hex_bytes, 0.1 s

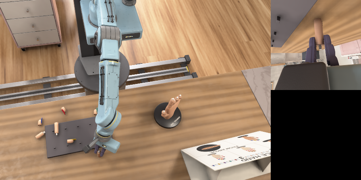R -54 1077 308, -21 89 -42, 90 0 -44, 16. Base. Camera 1129, 9 87 49, 100 -10 0

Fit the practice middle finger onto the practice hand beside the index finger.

7F18017E0800800800FEF800800800
